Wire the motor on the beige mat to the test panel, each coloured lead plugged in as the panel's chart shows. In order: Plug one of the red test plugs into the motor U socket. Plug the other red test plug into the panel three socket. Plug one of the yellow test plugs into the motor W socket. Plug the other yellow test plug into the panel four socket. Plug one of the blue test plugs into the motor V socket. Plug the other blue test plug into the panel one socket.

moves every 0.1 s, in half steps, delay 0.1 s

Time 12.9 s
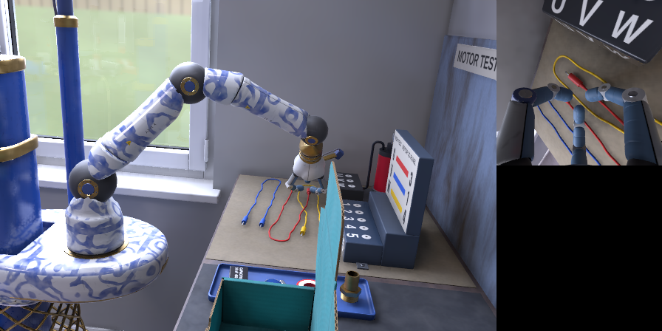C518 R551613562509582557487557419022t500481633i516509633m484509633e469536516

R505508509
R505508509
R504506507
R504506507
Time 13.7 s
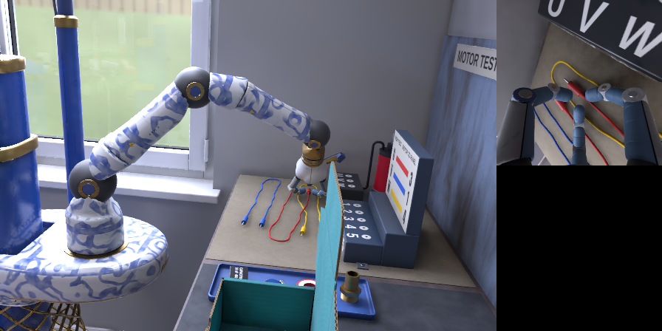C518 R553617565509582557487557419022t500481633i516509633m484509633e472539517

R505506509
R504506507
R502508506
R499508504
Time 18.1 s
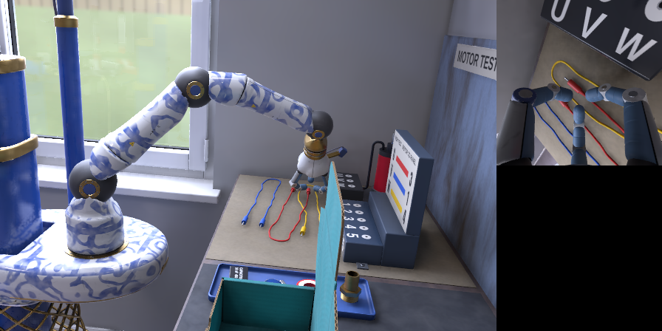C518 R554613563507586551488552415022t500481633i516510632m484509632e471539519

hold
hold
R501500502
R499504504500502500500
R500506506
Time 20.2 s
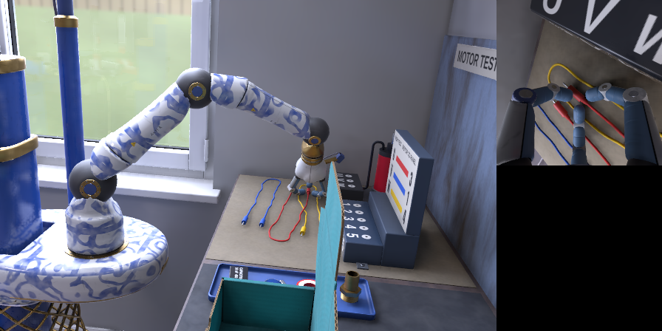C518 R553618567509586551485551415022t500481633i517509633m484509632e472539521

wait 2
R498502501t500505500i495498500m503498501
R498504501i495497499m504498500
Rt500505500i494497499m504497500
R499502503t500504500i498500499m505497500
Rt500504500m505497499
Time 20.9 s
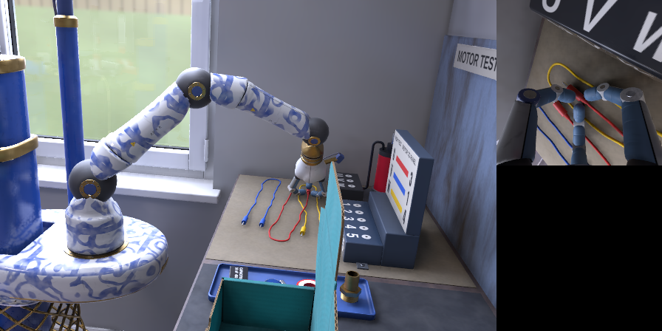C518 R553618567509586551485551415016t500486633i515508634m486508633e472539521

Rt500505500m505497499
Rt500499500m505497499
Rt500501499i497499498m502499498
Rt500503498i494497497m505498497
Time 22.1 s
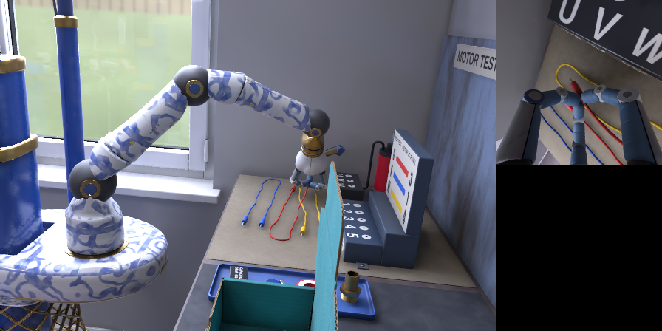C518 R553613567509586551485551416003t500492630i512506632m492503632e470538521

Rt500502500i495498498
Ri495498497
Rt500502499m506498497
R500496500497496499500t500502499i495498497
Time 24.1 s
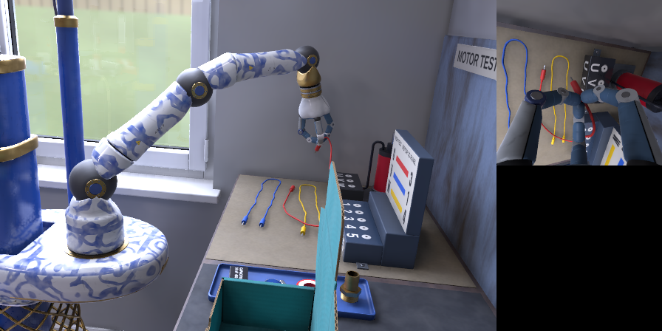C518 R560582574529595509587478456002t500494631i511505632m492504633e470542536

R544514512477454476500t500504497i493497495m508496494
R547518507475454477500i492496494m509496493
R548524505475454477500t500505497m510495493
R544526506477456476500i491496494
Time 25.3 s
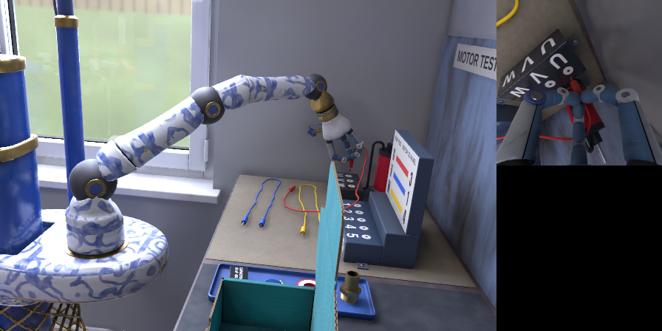C518 R585593577556583505578446532002t500494632i511505633m492504633e477553540

hold
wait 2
R501506502
R499512503
R499514503
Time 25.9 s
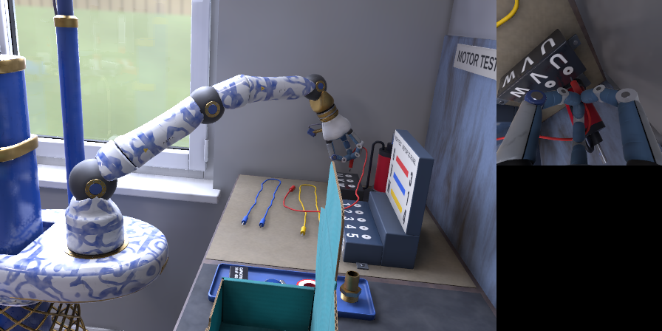C518 R585593577556583505578446532002t500494632i511505633m492504633e477553540

R498510501
R500510500
R500510500
R500508500
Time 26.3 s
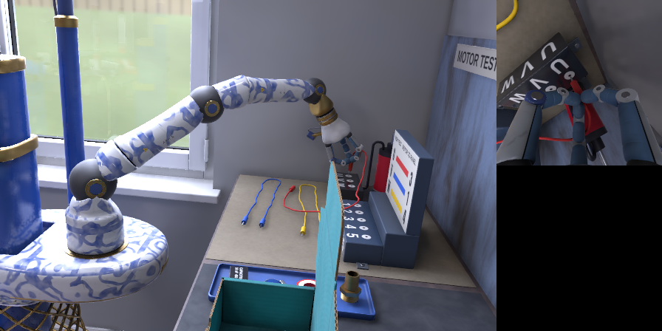C518 R585596578556583505577446532002t500494632i511505633m492504633e477552540

R500508500
R500508500
R500508500
Ri493497495m508496494
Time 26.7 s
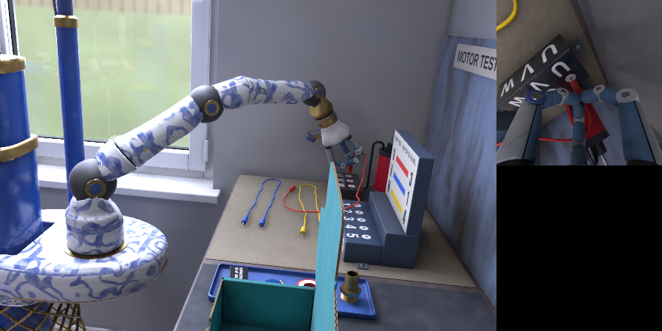C518 R585598578556583505577445532002t500494632i511505633m492504633e476552540

Rt500504498i492496495m509495494
Rt500505497i491496494m510495493
hold
R499506498
R499512498
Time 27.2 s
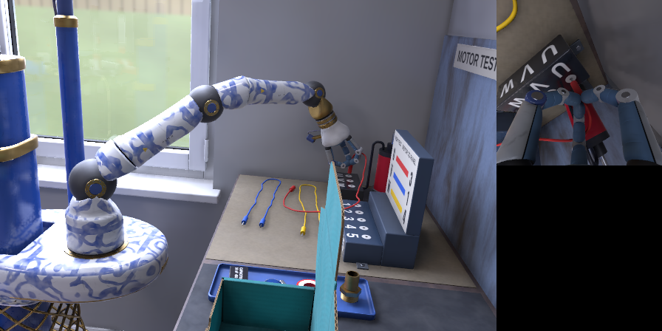C518 R585598578556583505577445532002t500494632i511506633m492504633e476552540

R500520500
R500522500
R502528499
R502532499
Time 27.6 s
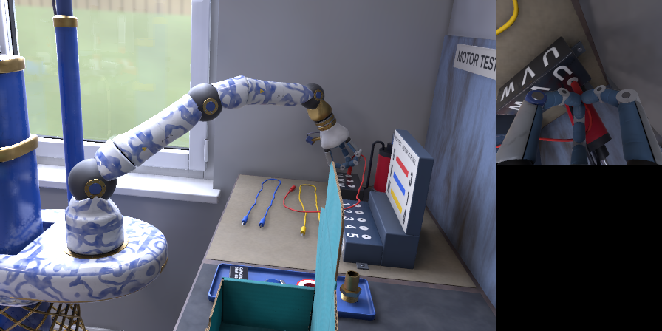C518 R584600578557582506577445532002t500495631i511507632m492505633e476551539

R504534499
R504530501
R504528501
R504518501
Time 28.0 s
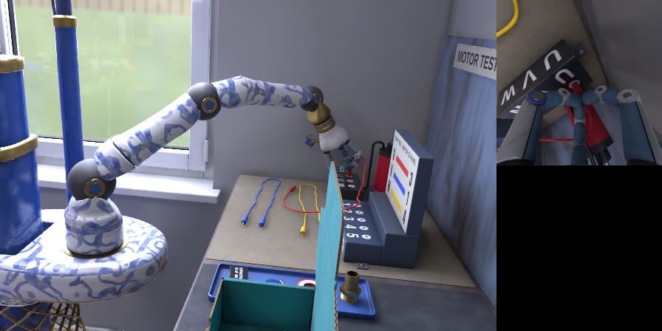C518 R584601578557582506577444532002t500496630i510508631m492506632e475551539

R506510500
R506500500
R504494499
R504494499
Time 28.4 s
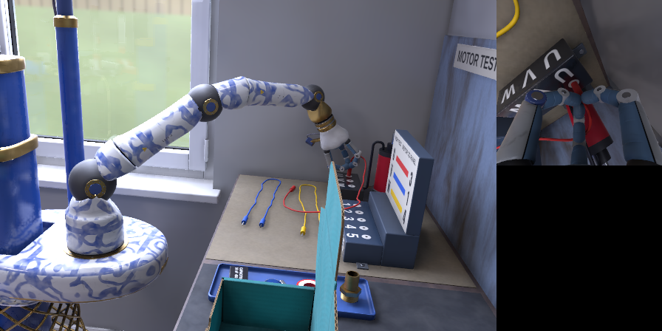C518 R584601578556583505577445532002t500495631i510506632m492504633e476551539

R504494499
hold
hold
R500500500500500500500
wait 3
Rt500505497i492496494m509496493
Rt500499499i497499497m504499496
Rt500491501i503503499m495504498
Rt500488501i506504500m492506499
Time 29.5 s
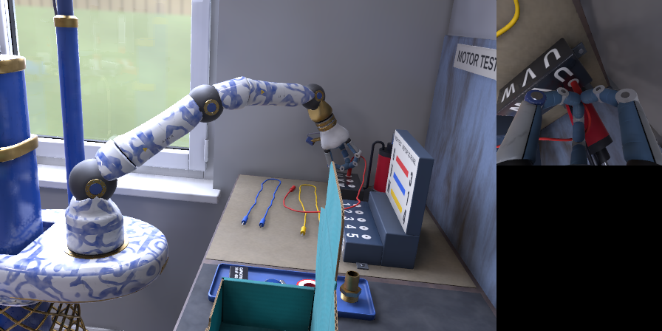C518 R584600578556583505578446532002t500494632i510505633m492503634e476552540

Rt500489502i507505501m491507500
Rt500494500i505503501m494504501
Rt500498500
hold
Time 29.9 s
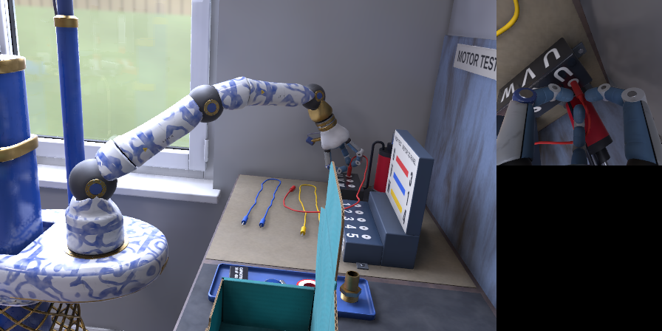C518 R585600578556583505578446532021t500481633i516509633m484509632e476552540

R493496498i499500500
R480486496i499500500
R469476496504504501500
R463474496511514502500
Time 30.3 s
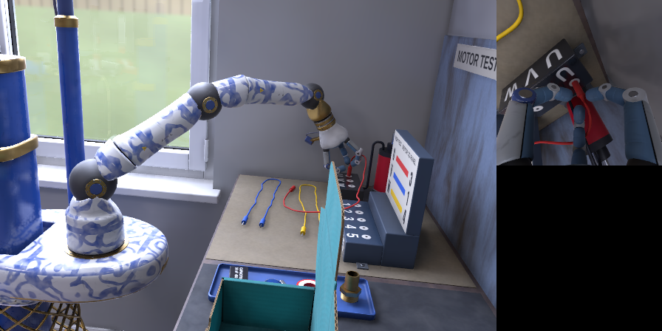C518 R583599577556583505578446532022t500481633i517510633m483510632e474549539

R463474496519526506500
R467476496527536510500
R471480495531540511500
R475486496534542512500
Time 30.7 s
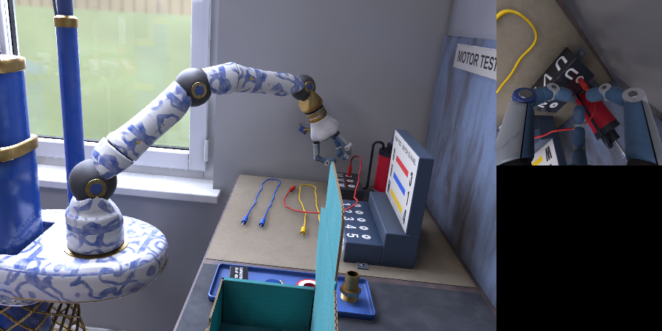C518 R575594577554584507583446511022t500481633i516510633m483510632e468541537

R475490494534542512500
R472496493534542512500
R467498490533542510500
R464500489531542511500
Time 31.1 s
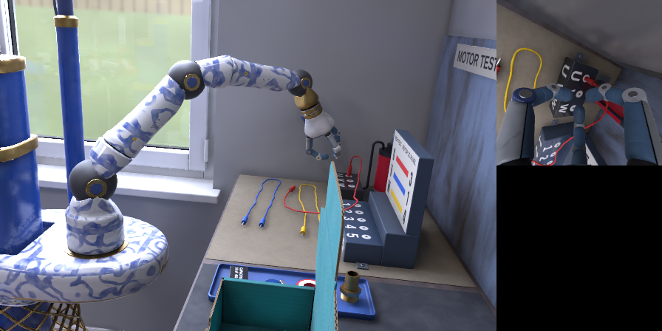C518 R569592576550586513584455471022t500481633i516510633m483510632e464536535

R461502486532542512500
R457506485534542512500
R454508482534542512500
R454510484531540511500
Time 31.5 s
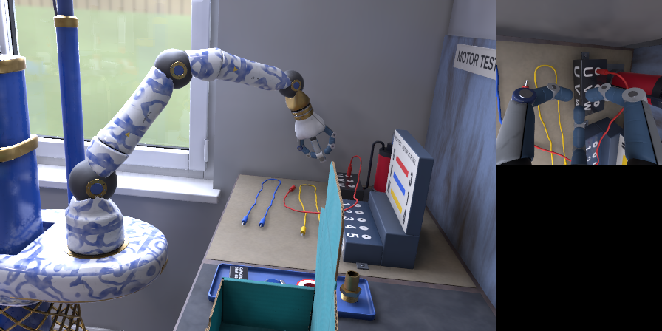C518 R561593573548586519572473437022t500481633i516510633m483510632e456529531

R457510485532542512500
R455510486530542515500
R456512481529542517500
R456514483528540520500
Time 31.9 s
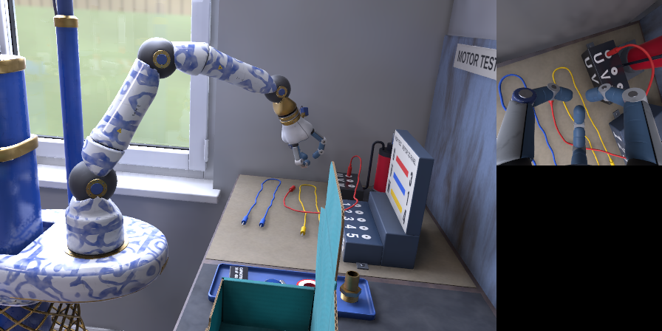C518 R551595570547585524550497413022t500481633i516510633m483510632e447523527

R459516485529540522500
R462514488529542522500
R469514489528542520500
R474516492528542520500
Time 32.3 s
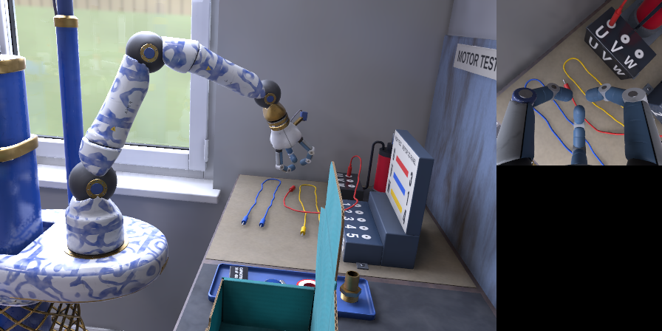C518 R542598567543585529520523405022t500481633i516510633m483510632e442520524

R480518492529540522500
R485518494529540522500
R491518499528542520500
R496520501528542520500
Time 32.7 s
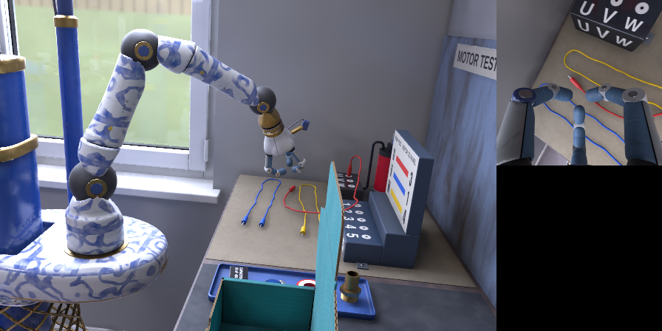C518 R538602565540585535486544411022t500481633i516510633m483510632e440519522

R501524504528542520500
R504532507528540520500
R507536508523534518500
R510538509514520510500
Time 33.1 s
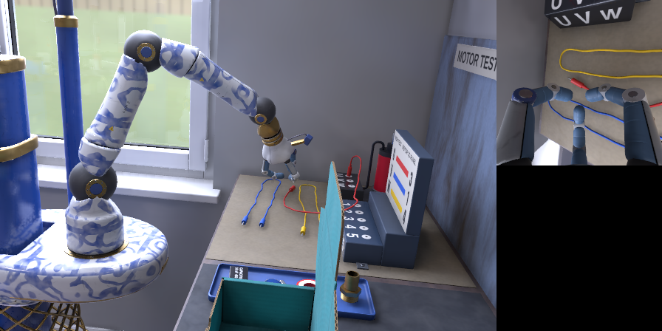C518 R538607567539583541453556431022t500481633i516510633m483510632e442520523

R507530508506508504500
R503516503
hold
hold
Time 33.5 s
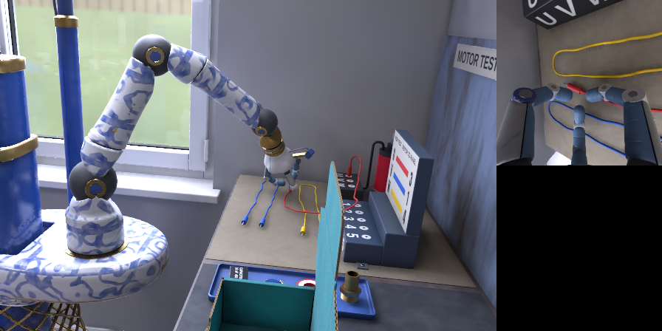C518 R539613568539582542444557440022t500481633i516510633m483510632e446522524

hold
R503502501499502498500
R506504504499506498500
R506506504500508500500
R506508504500508500500
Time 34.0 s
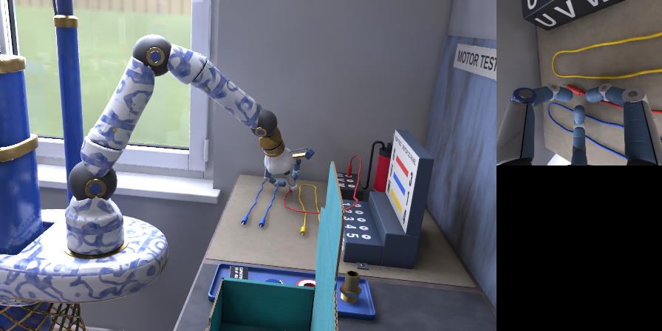C518 R540614568540582541443558441022t500481633i516510633m483510632e446522524

R508508504500508500500
R508508504500508500500
R506506504500508500500
R506506504499506498500
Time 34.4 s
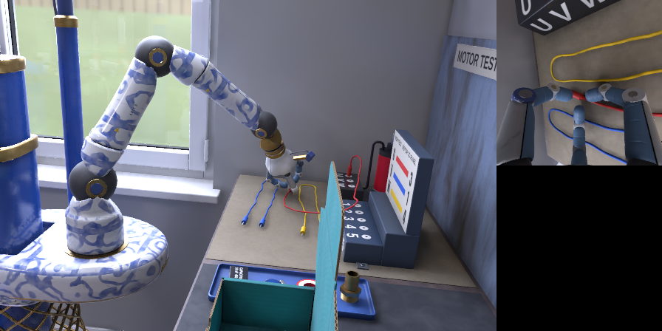C518 R541616569542582539440558445022t500481633i516510633m483510632e447523526

R507506502499506498500
R505508502500506500500
R502508506
R500510506500502500500
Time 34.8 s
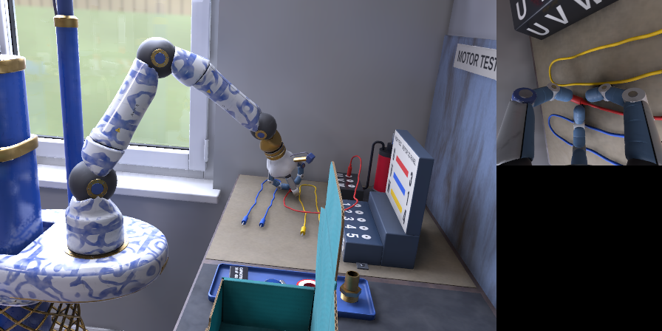C518 R543617570544582537438558448022t500481633i516510633m483510632e448524528

R498510505
R498508505
R500500500
R500498500
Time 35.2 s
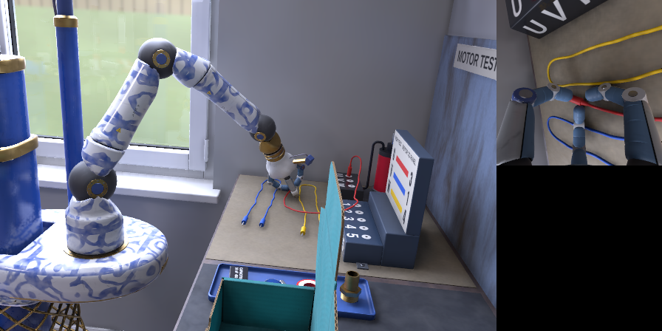C518 R543618571545582537437558448022t500481633i517509633m484509632e449524528

hold
hold
Rm499501501
hold
R501500502t500504500i497498500m503498501
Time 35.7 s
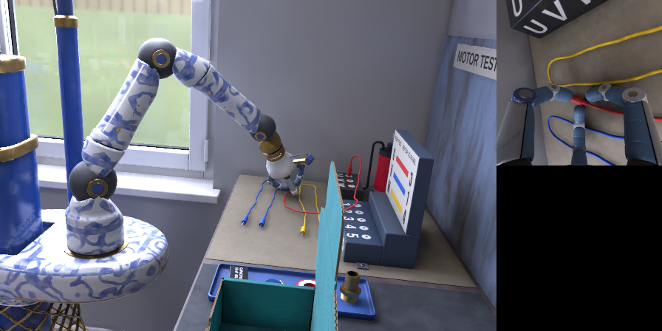C518 R543618571545582537437558448022t500481633i516510633m484510632e448524528

R499502503t500505500i496497500m504497500
Rt500505500i496497500m504497500
R500502500t500504500i495498500m505497500
Rt500504500i495498500m505498500
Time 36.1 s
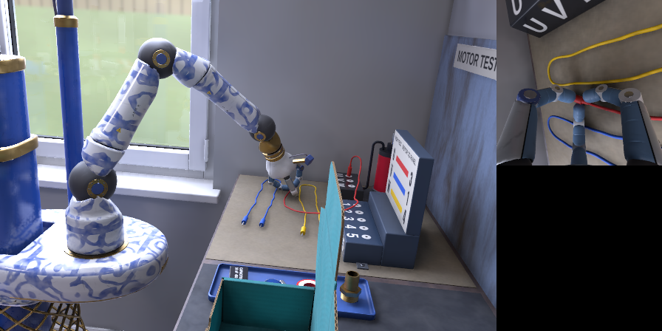C518 R542618571545582537437558448013t500486633i513507633m487507633e448524528

Rt500504500i495498500m501500500
Rt500501499i498499498m503499498
Rt500503498i495497496m507496496
Rt500503498i495497496
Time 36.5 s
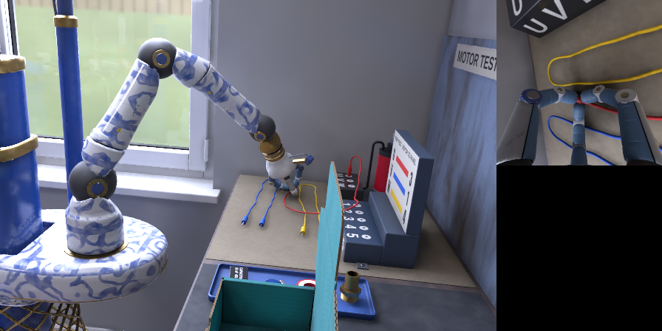C518 R542618571545582537437558448009t500488632i510505633m488507634e448524528

Rt500504498i494497496m508496495
R502500499i493497495m509496494
R502494499t500503499i492497495
R500484500t500503499i491497494m510495493
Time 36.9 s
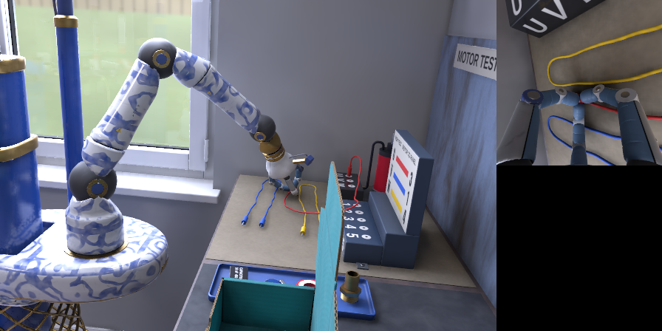C518 R542618571545582537437558448006t500491630i511504633m489506634e448524528

R500474500t500502499i492498495m509496494
R500466500t500501500i493499496m508496495
R500454500
R500452500i494499497m505498497
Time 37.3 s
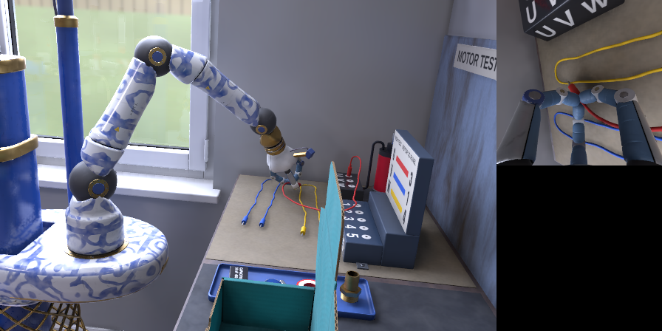C518 R542612571545582537437558448002t500493630i510503632m491504632e446523528

R500472500m506498496
Rt500501500i493498496
hold
hold
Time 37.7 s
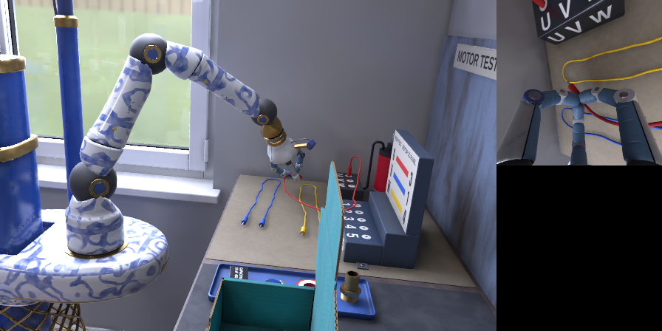C518 R543607571545582537437558448002t500493630i509503632m491504632e444522528

hold
R500472500490484495500
R501446497480468490500
R503438490473458488500
R507444483470456487500m507497496
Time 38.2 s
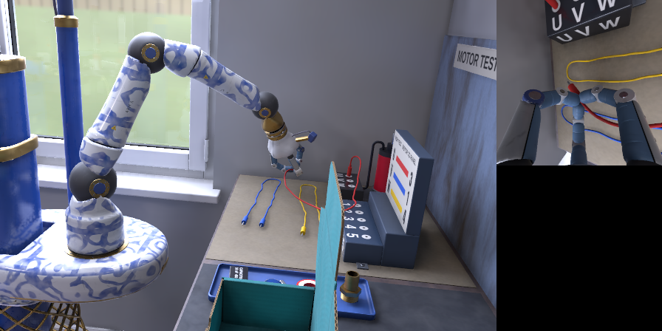C518 R542602571544583536446556437002t500493630i509503632m491504632e442521527

R510450473471456484500t500502499i492498495m508497495
R511458464472454486500t500503499i491497494m509496494
R514472453472454486500
R517482444472456486500
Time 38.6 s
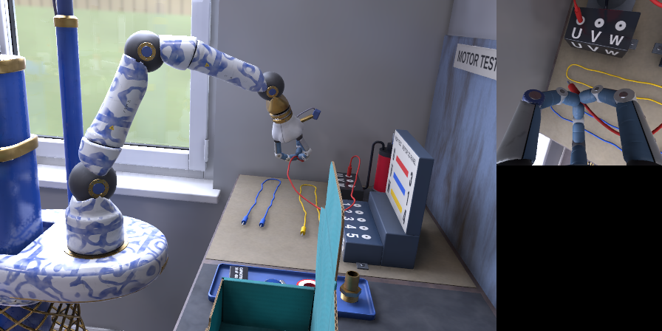C518 R544591565541586531476543413002t500493630i509503632m491504633e441520525

R518488435472456486500
R520494430472456486500
R522498429471454484500
R522496427470454485500
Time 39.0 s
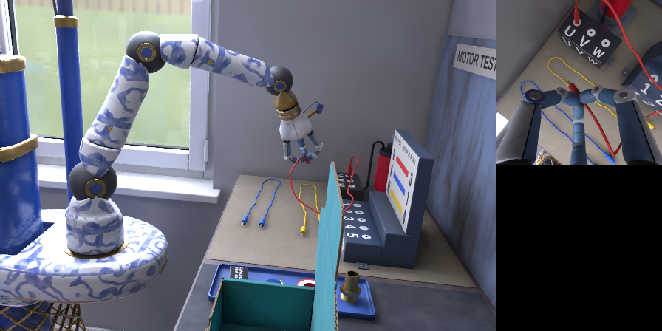C518 R548588551541587526511524404002t500493630i509503633m491504633e443520521

R522496427470456487500
R522498427472456486500
R520498428471454484500
R519496426470454485500
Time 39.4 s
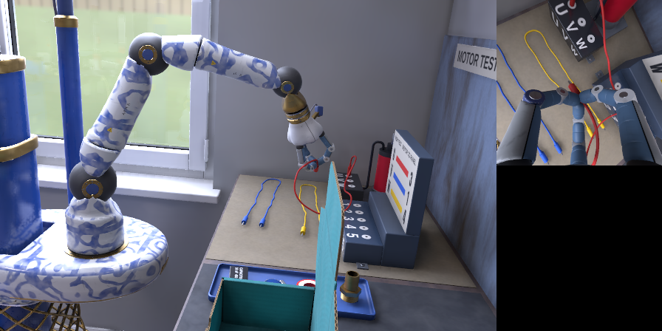C518 R553588536542588521544501410002t500493630i509503633m491504633e446521517

R520496428470456487500
R522498427472456486500
R522498423471454484500
R523498418471454484500
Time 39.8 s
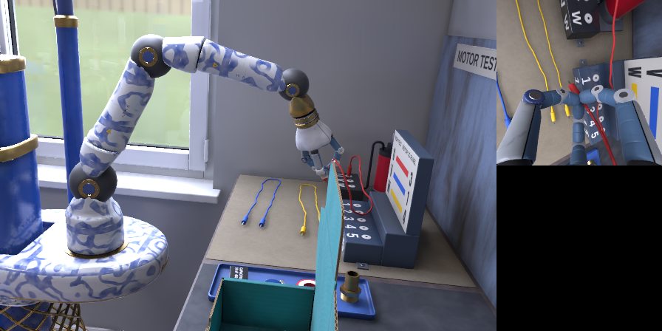C518 R557587520545588517570477432002t500493630i509503633m491504633e448522513

R527498417471456484500
R530500420470456485500
R530504439470454485500
R528508459471454484500
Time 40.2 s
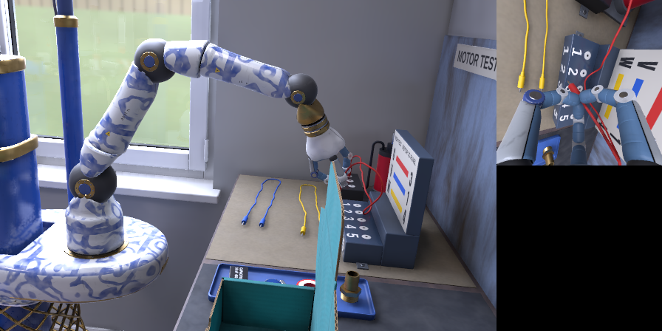C518 R562587504549586514582459461002t500493630i509503633m491504633e452524507

R534514482474460486500
R540520501477466489500
R539524510485480494500
R532520508495492498500i492497495m508497495
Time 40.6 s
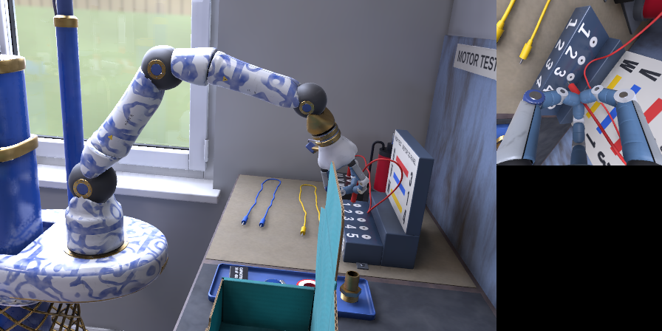C518 R570590497554583512584446501002t500493630i509503633m491504633e457527503

R518510504t500501500i493498496m507497496
hold
Rt500502499m507497495
hold
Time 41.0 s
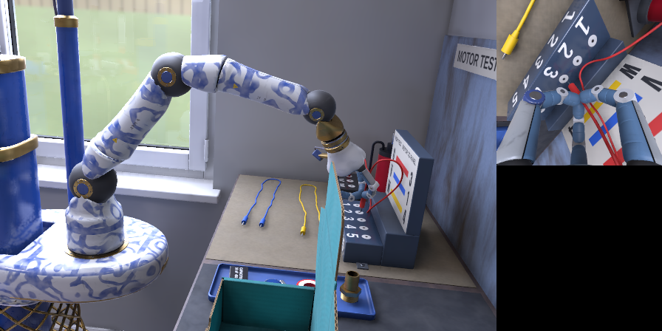C518 R575593498554583513583445506002t500493631i509503633m491504633e461530503

hold
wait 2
R503510497492500496500
R504520494487500494500
R503518497
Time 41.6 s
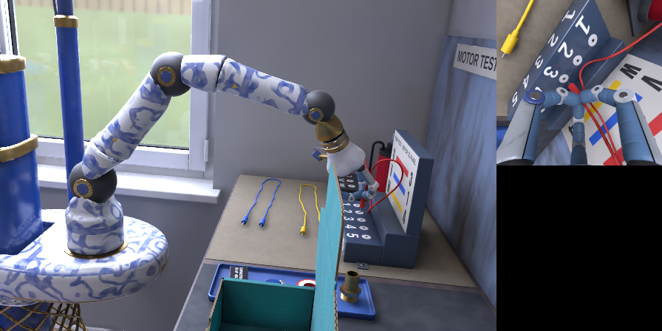C518 R575593498555583511583444507002t500493631i509503633m491504633e461530503

R501512497
R499510498
R500510500
R500508500
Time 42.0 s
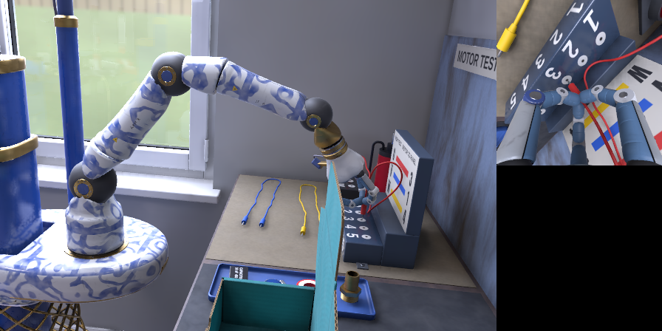C518 R575597497556582508582443508002t500493631i509503633m491504633e461530504

R500508500
R500508500
R500508500i492497495
R500508500t500503499i491497494m508496494
